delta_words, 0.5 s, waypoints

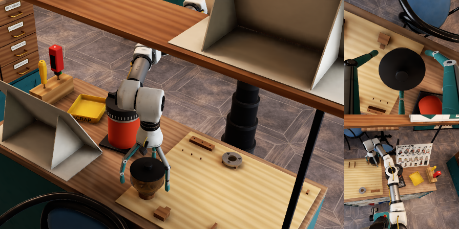R -14 1058 1130, 0 100 0, -76 0 65, 154, tips 0 -83 199, 72 42 200, -72 42 200. Base. Camera 1991, 4 58 81, 100 -6 0

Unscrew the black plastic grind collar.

R left 3 up 86 away 11 cw 7 open 1t500500501i500500500m500501500 B500500500
